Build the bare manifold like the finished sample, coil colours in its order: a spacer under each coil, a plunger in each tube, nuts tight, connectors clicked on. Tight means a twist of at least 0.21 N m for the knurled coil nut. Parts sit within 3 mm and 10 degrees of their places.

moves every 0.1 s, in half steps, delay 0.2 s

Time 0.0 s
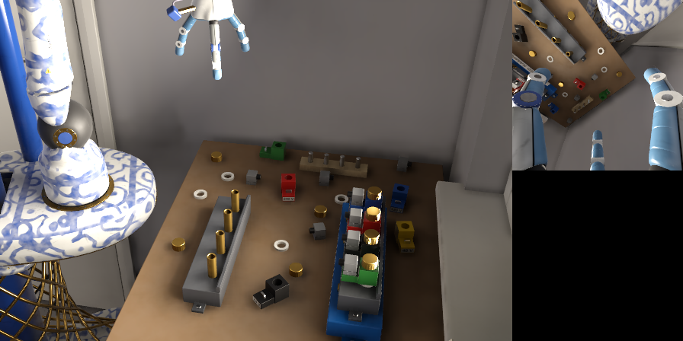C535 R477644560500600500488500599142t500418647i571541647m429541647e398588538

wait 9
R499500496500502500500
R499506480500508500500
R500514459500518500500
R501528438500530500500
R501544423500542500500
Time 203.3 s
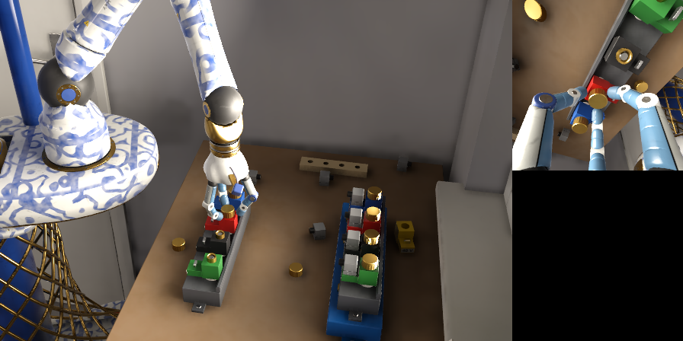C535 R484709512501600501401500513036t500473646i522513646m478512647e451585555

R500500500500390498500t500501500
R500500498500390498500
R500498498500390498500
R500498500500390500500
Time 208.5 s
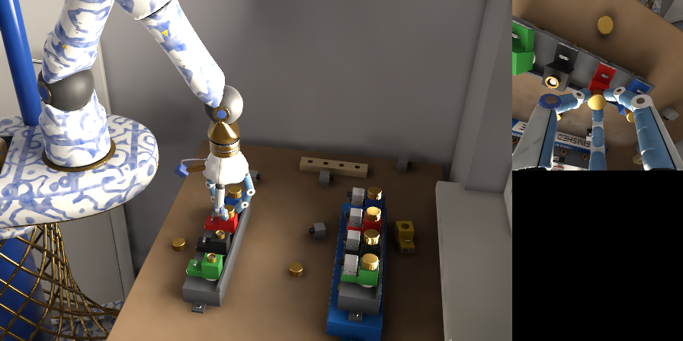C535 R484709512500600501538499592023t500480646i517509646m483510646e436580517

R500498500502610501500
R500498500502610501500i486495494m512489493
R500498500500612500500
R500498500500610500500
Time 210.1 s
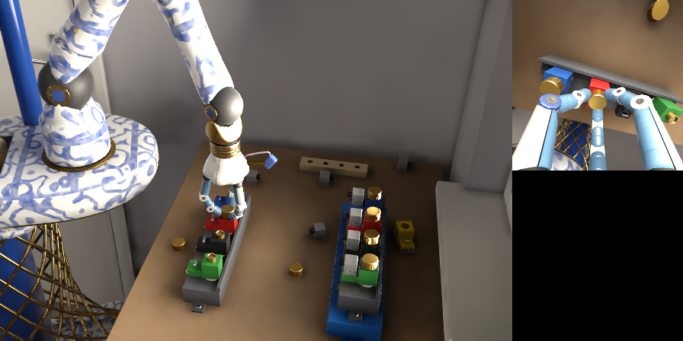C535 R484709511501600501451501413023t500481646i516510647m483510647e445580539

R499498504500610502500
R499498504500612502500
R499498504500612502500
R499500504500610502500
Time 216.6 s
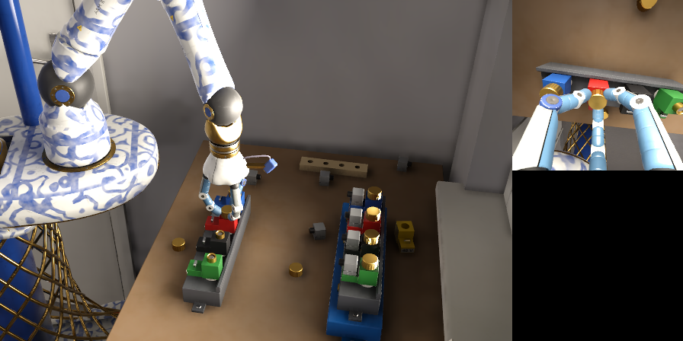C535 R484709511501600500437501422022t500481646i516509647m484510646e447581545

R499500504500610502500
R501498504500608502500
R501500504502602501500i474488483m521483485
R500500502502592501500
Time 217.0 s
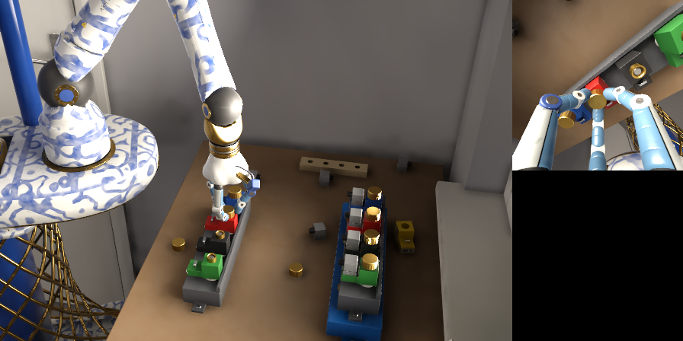C535 R484709511501600500400501494022t500481646i517508647m484510646e450584552

R500498502500582502500
R500498502500574502500
R500500502500564500500
R500500502500556500500i472490483m520481485
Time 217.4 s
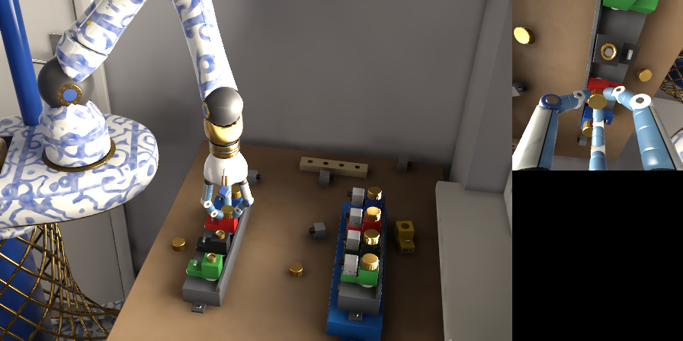C535 R484709512501600500417500556022t500481646i517508646m485511646e453587558

R499498502502552501500
R499498502502550501500e514522531
R500500502500536500500e515524535
R500498502500520500500i472492484m518480486
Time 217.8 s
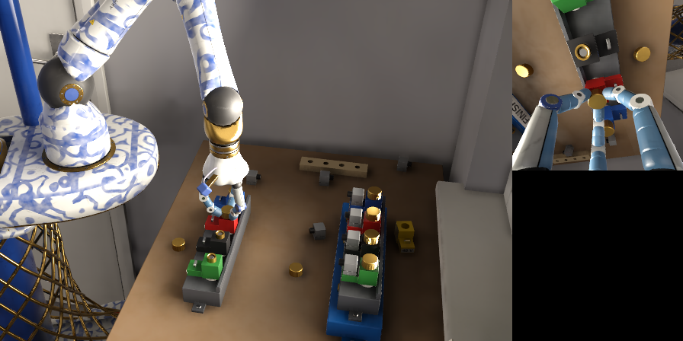C535 R484709512501600501447500585022t500480646i517507646m485511646e455590563

R500498502502508500500e505508511
hold
Ri471493483m517479485
hold
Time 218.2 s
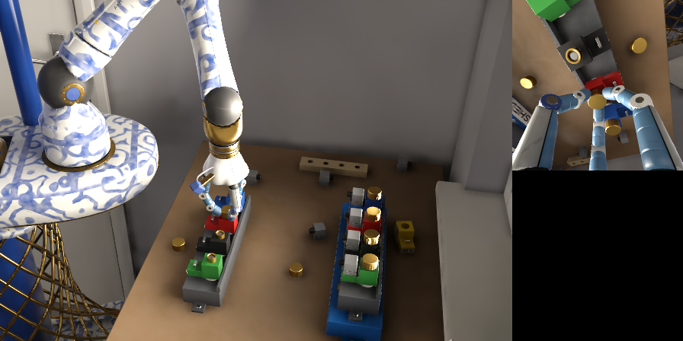C535 R484709512501600501458500591022t500480646i518506646m486511646e457594568

Rt500515493i479492489m515487490
R500498502500502500500t500505498i492498497m505494497
Rt500499500i500501500m499500500
R498500500t500499500i500501500m498500500e503506505
R498500500500492500500t500499500i500502500m498501500e507512511
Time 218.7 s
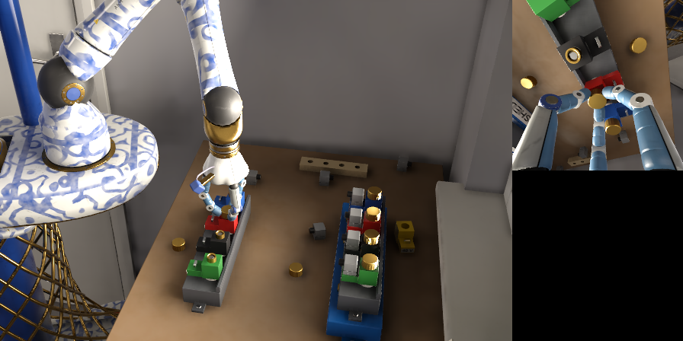C535 R484709512501600501459500591024t500479647i519506646m486512646e457594568

R500500500500456500500t500498500i501502500m498501500e503504503
R500500500500418500500t500496500i503503500m496502500
R500500500500398500500t500496499i503502499m497501500
R500500500500394498500m498501500e481468457
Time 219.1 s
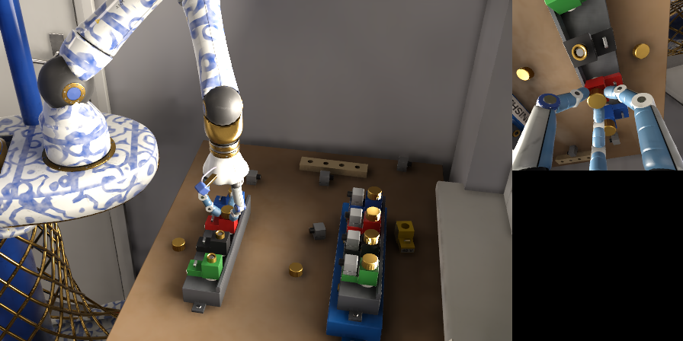C535 R484709512501600501441500580028t500477647i520508647m483513646e458595569

R500500500500392498500t500500499
R500500498500394498500t500501500i500498499
R502498500500394498500m499500500
R500498500500400498500i499501500m498500500
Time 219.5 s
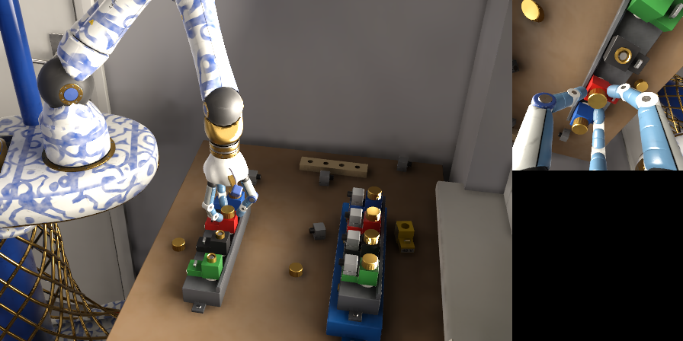C535 R484710512500600501401500515035t500474646i524510646m481514646e455589562

R500498500500436498500i499502500
R500500500500478498500i499503501
Rm498499501
Rm499499500
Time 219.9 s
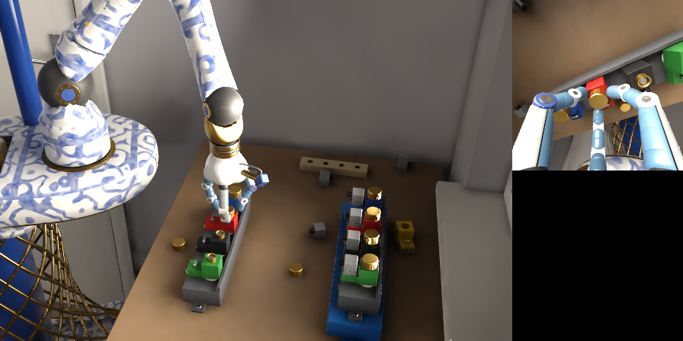C535 R484709512501600501409501459035t500474646i523511646m479514646e452585555

Rt500502500i498500500m501498500
Rt500504500i495498500m504497500
hold
Rt500504500i496497500m504498500
Rt500504501i500499500m505498500
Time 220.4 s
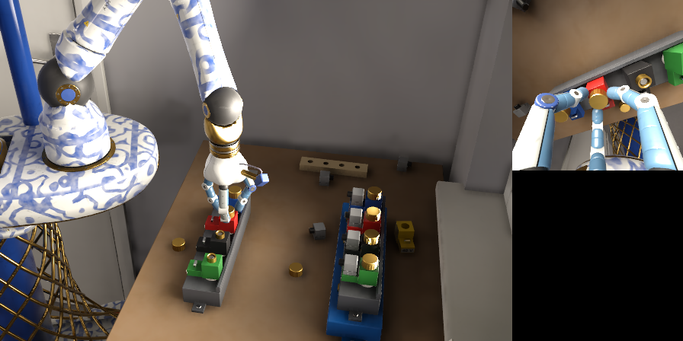C535 R484710512501600501409501459031t500477646i520512647m480511647e451585555

Rt500504501m501500500
Rt500502499i494497498m505497498
Rt500509494i484491492m514491492
R500500498500502500500t500513493i479488489m519488489
R500500500500520502500m517490490
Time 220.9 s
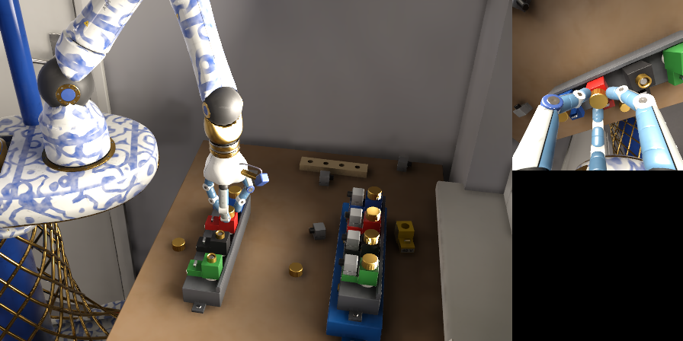C535 R484709512501600501409501459027t500480647i520511647m482511647e451585555

R500498500500542502500i481490490m516490491
R500498500500552500500t500514493i480491489m516489490
R500498500500552500500t500516492i476491487m517486488
R500498500500552500500t500518491i472492485m518483487
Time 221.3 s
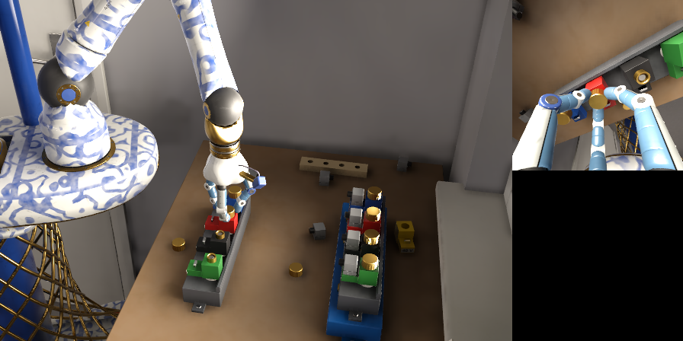C535 R484710512500600501404500473023t500481646i519508646m485511646e452586556

R500498500500550502500t500519490i470493484m519481486
R500498500500540502500i471495484m519480485
R500498500500526500500m518479486
R498498500500520500500i471497485m517478485
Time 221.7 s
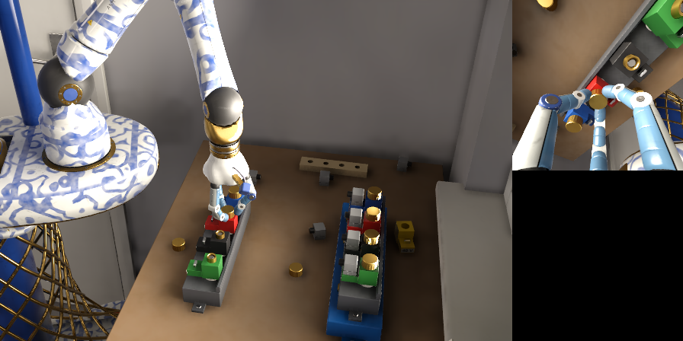C535 R484710512500600501401500510023t500481646i520505646m487513646e454588560

R498498500500518500500
R498498500500518500500i470498485m516476485
R498498500500518500500i470499485m515475485
R500500500500494500500
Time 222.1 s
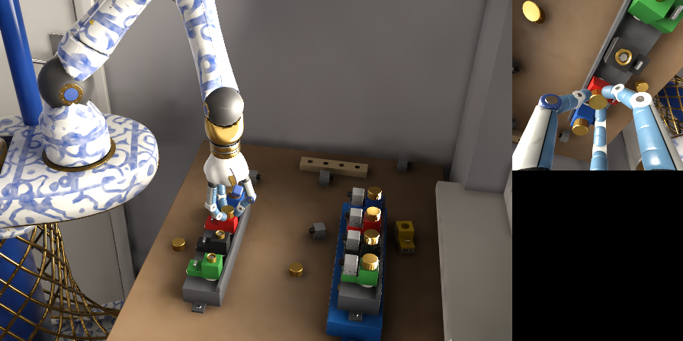C535 R484710512500600500403500526022t500481646i519505646m487514645e455589562

Rt501518490i469500485m514474485
hold
hold
hold
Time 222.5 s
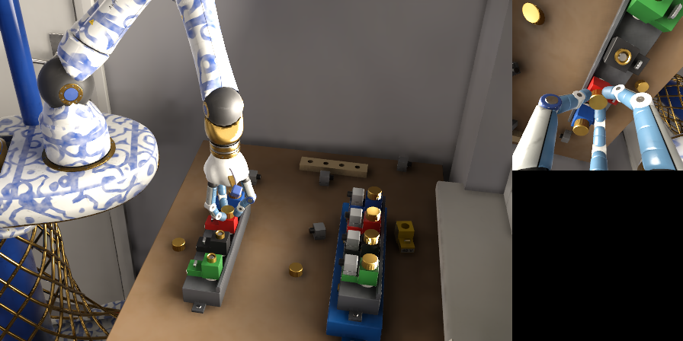C535 R484710512501600500403500526022t500481646i518506646m486512646e455589561

Rt500511496i482498493m511486493
Rt500501500i498499500m502499500
Rt500499500i501500500m500501500
Rt500499500i501501500m499501500
Rt500498499i501502499m498500499
Ri501502500m498500500
Rt500497500i502502500m497501500
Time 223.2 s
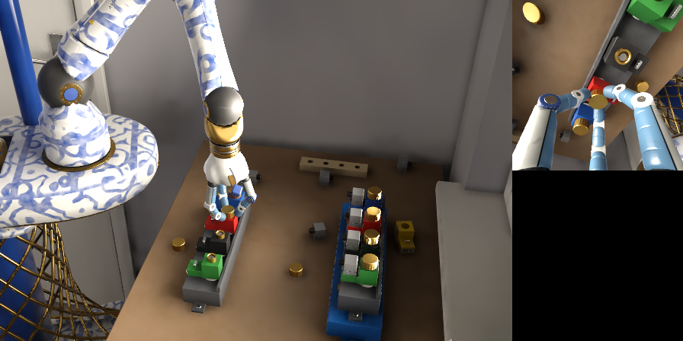C535 R484710512501600500403500526027t500479646i520507646m483513647e454589562

Rt500499500i502502500m498501500
Ri502503500
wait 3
R498480500t500497500i503503501m496501500
R498464500500494500500t500496501i502503501
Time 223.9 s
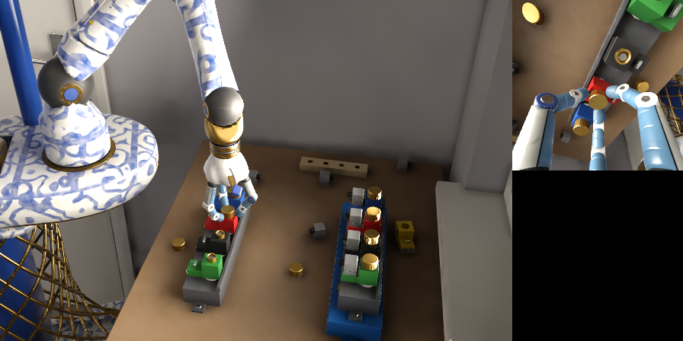C535 R484710512501600500404500526032t500477646i523510646m481513646e455589562

R496466499500472500500
R491480498500448500500
R487488497500426500500t500499500i500501500m499500500
R481492497500414500500t500499500
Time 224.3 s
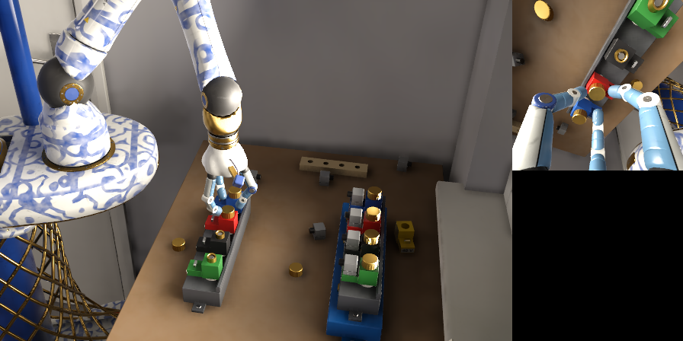C535 R483704512501600500401501513038t500473646i524513646m477514646e451586562

R477496498500408500500
R475498498498406499500m499500500
R472500497500404498500
R472504497500406500500
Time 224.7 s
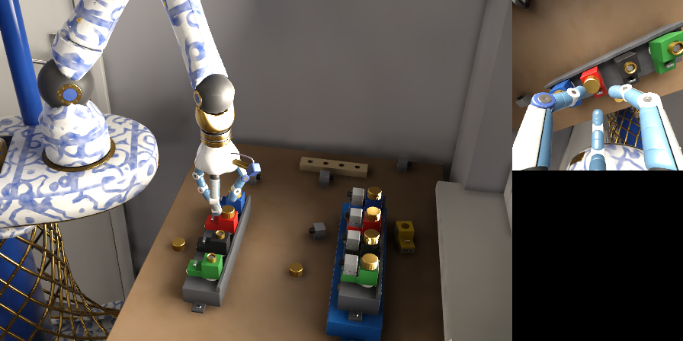C535 R479703511500600501412500452040t500472646i524514646m476514646e445581555

R472506497500406500500
R473508499500406500500
R470510497500406500500
R470512497500410500500
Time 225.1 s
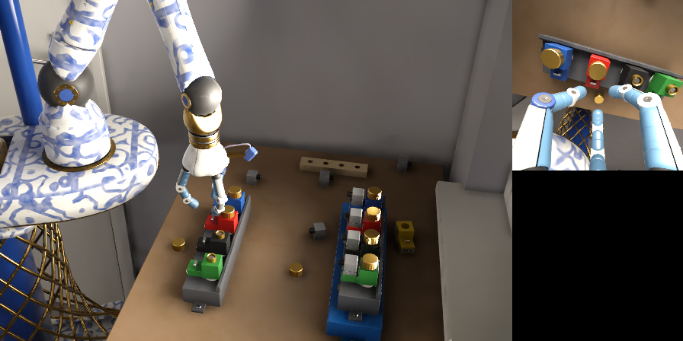C535 R473704511500600500464500407040t500472646i524514646m476514646e439577548

R470516497500408500500
R470520495500410500500
R468524496500408500500
R466528496500410500500
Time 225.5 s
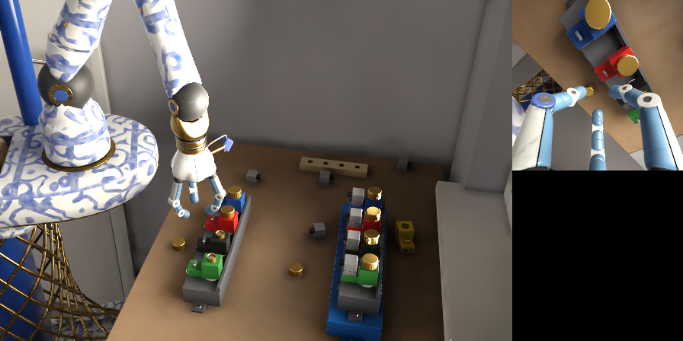C535 R467707510500600500531500405040t500472646i524514646m476514646e436575542

R466536496500416500500
R470542495500424500500
R477538498500444500500
R481530499500464500500
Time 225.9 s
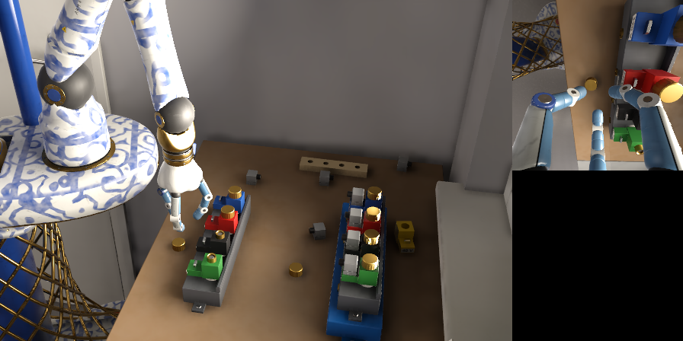C535 R460714509499600500581501442040t500472646i524514646m476514646e436576534

R490518501500482500500
hold
R500500500
hold
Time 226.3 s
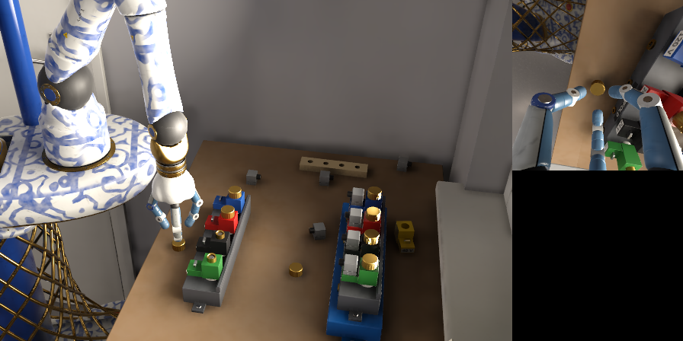C535 R457720509499600500593501463040t500472646i524514646m476514646e439579527

R500502500
R500514498
R500526498500500498500
R500536498
R500540500
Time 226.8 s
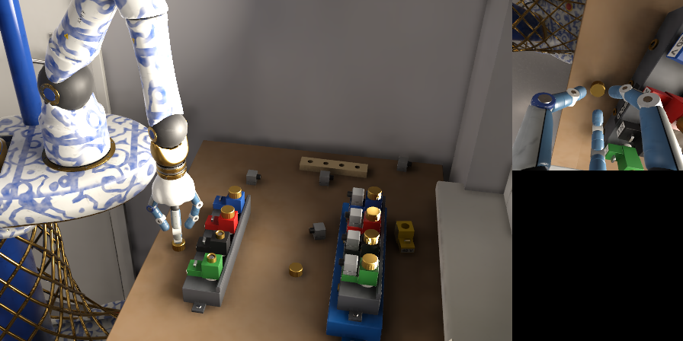C535 R456722509499600500593501463040t500472646i524514646m476514646e440580526

R500532500
R500522500
hold
R500502500
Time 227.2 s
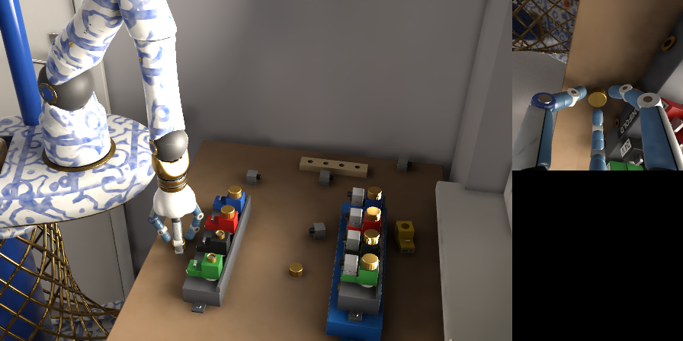C535 R456729509500600500593500463040t500472646i524514646m476514646e445585519

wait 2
Rt500505500i496498500m504498500
hold
Ri496498500
Rt500505500i496498500m504498500
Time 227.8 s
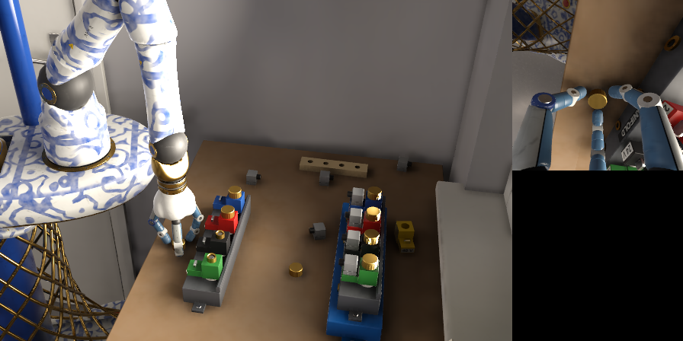C535 R456730509500600500593500463039t500473646i524513646m476514646e446586517

Ri496498500m504498500
Rt500505500i496498500m504498500
Rt500499500i496498500m504497500
Rt500503498i495497498m504497498
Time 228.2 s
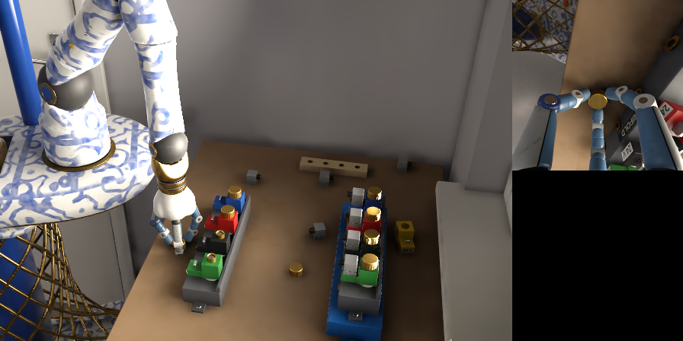C535 R456730509500600500593500463028t500479647i519511647m481511646e446586517

Rt500508496i490495495m509494495
Rt500512495i487493493m513493493
R500488500500494500500
R500468500500486500500i488492494
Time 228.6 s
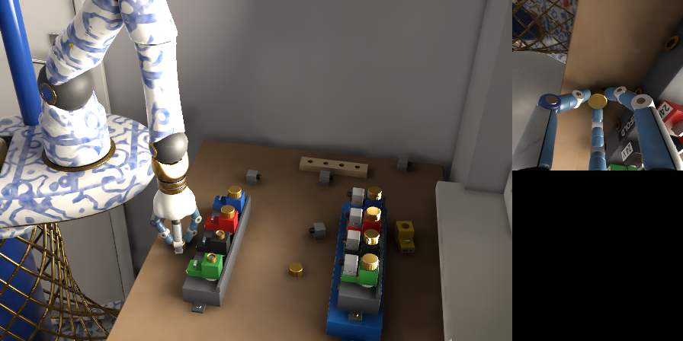C535 R456730509500600500593500463025t500480646i517510647m482510646e446586517

R505452497500466500500
R513444493500440500500
R519446487500420500500
R523452484498410500500
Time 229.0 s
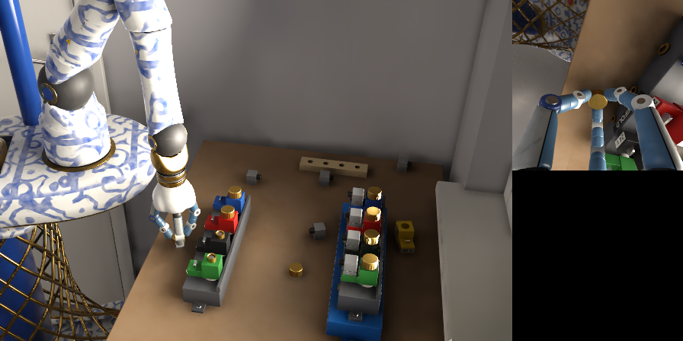C535 R457722508501600500598500480023t500481646i517510646m482510646e439580523

R527462483498408500500
R528466482500406500500
R528470482500406502500
R528474482498406500500
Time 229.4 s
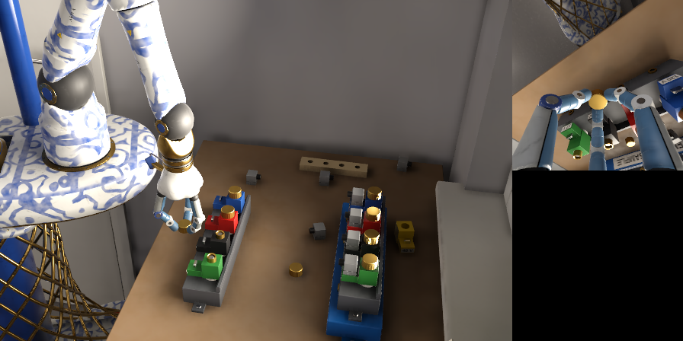C535 R462714506501600500593500537023t500481646i517510646m482510646e433576525

R530478482500406500500
R530478482500404500500
R530482480500404500500
R530484482500404500500
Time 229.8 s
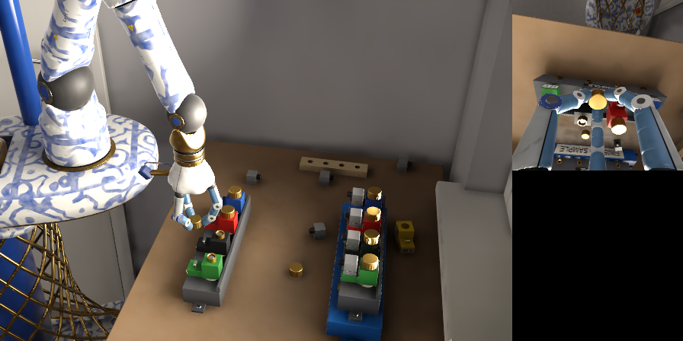C535 R468708502500600500547500588023t500481646i517510646m482510646e429576522

R528486482500404500500
R528488482500404500500i489491493m513494494
R527492483500404498500
R525498485500406498500
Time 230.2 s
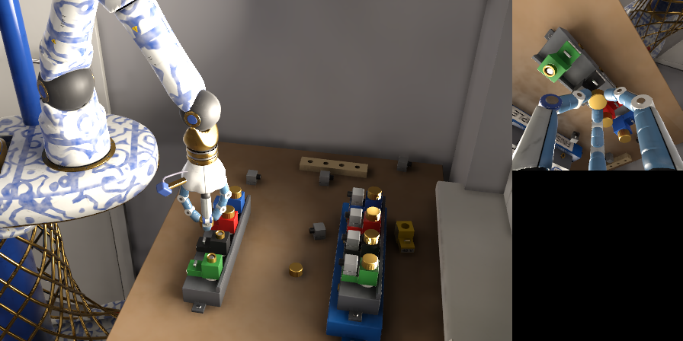C535 R474704498499600500478500598023t500481646i517510646m482510646e428577517

R520502489500418500500
R513506493500438500500
R505506497500462500500
R502504500500484498500
